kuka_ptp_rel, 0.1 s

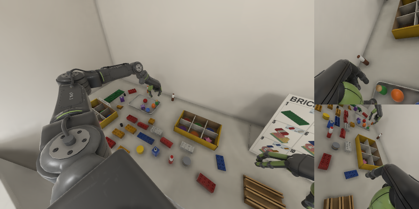R joints 66 63 -54 124 96 -70 -12, 383 -164 150, 0 1 -100, 35 94 1, 96, tips 15 -12 123, 23 101 126, 6 106 125, -10 41 66, -21 39 60. L joints 84 79 -89 83 111 -54 -38, 492 452 79, -1 0 -100, -83 56 0, 21, tips 15 -22 125, 15 -72 126, 7 -43 74, -10 -40 66, -21 -39 59. Torso joints 334. Base. Head 43 43. Camera 82 57 528, 54 49 -69, 68 -74 0

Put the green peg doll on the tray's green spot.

R: PTP_REL {A1 0.14, A2 0.00, A3 -0.03, A4 -0.03, A5 0.10, A6 -0.05, A7 0.01}
L: PTP_REL {A1 3.51, A2 -0.31, A3 -5.32, A4 0.59, A5 0.81, A6 1.98, A7 0.18}
L: GRIP(21.0)
